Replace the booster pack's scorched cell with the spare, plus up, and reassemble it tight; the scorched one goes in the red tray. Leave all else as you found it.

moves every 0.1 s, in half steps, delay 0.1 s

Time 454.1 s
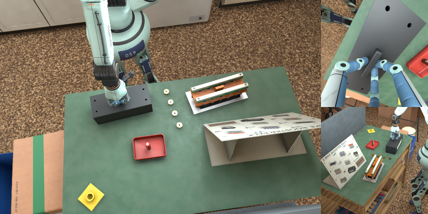C567 R449746366500600500526500403013t500475647i507505647m492505647e449612416

Rt500527485i470482472m531482473
Rt500526486i471483473
hold
hold
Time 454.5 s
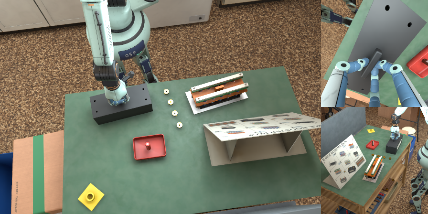C567 R449746366500600500526500403007t500478646i506504645m495504645e449612416

hold
hold
R500496500
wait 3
R500488500
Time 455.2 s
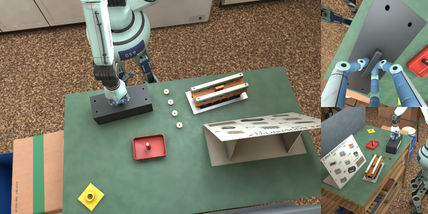C567 R449746366500600500526500403007t500478646i506504645m495504645e449612416

R500474500
R500456500
R500438500
R500414500500498500500
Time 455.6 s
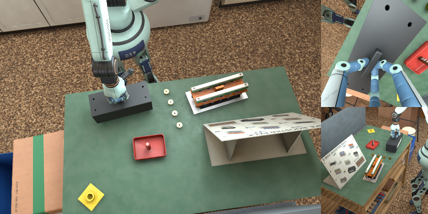C567 R449737366500600500526500403007t500478646i506504645m495504645e449608422

R504396501
R519400502
R539422504i471483474
R568450509
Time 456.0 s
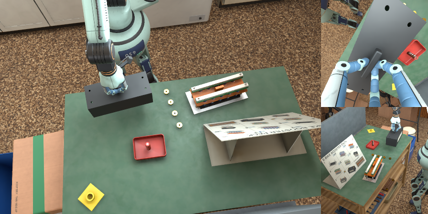C567 R452718366500600499526499404007t500478646i506504645m495504645e449603434

R596472512500498500500
R614490515
R625498516501498498500
R628502515
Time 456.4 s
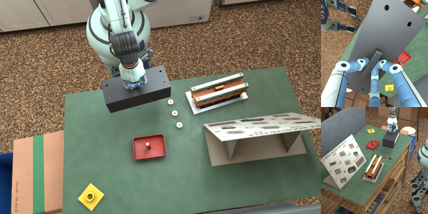C567 R473713369499600499527499404007t500478646i506504645m495504645e453602439

R627502517
R628500518
R628500518
R630502517500498497500
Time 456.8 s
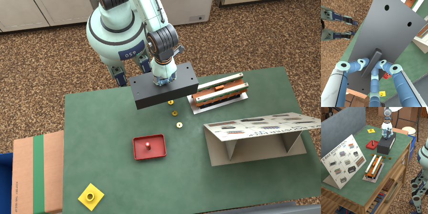C567 R501713372499600499528500404007t500478646i506504645m496504645e462604436

R628502515
R625502516501498498500
R627502517
R628502518
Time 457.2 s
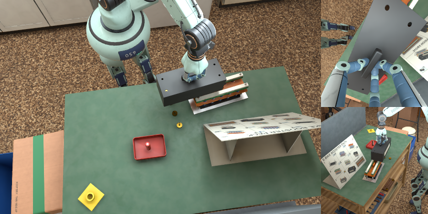C567 R533714376499600499529500404007t500478646i506503646m496504645e479611430

R622500516500498497500
R606502514
R588502513
R560500507
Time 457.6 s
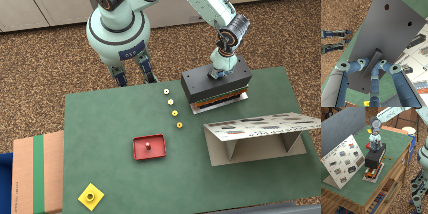C567 R556714379499600499530499404007t500478646i506504645m496504645e492620428

R535500503
R516500502
hold
hold
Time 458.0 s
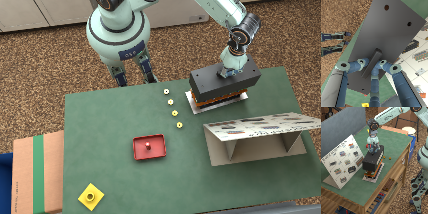C567 R561714379500600499530499404007t500478646i506503646m496504645e495622428

R499498502501500498500
hold
hold
hold
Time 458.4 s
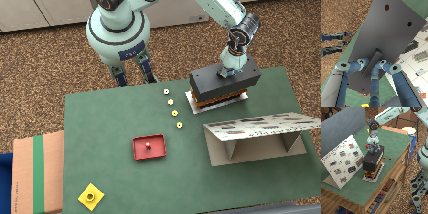C567 R561714379501600499530499404007t500478646i506503645m496504645e495622428

hold
hold
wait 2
R500510500502500501500
R502520501
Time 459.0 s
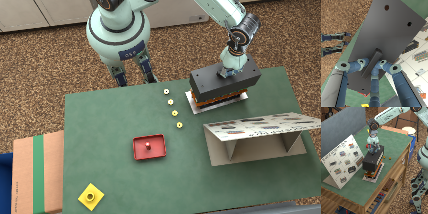C567 R561714379501600500530499404007t500478646i506503645m496504645e495622428

R503526500502502501500
R501528498
R500530500
R499532502
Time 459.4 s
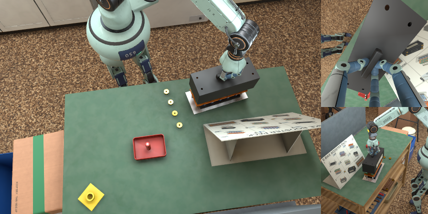C567 R561722379500600501529501404007t500478646i506503646m496504645e497625426

R500540500
R500548500
R500552500
R500548500
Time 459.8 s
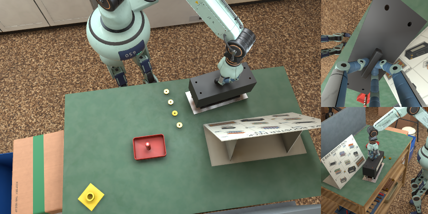C567 R561731380500600501529501404007t500478646i506503645m496504645e499628424

R499538502
R499524502
R499516502
R500512500
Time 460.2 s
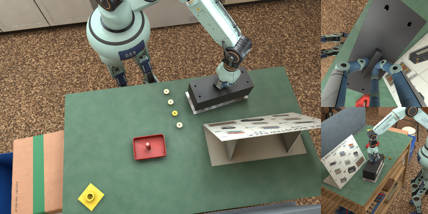C567 R561739380500600501529501404007t500478646i506503645m496504645e501631423

R498506499
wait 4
R500500500
R500494500
R500494497
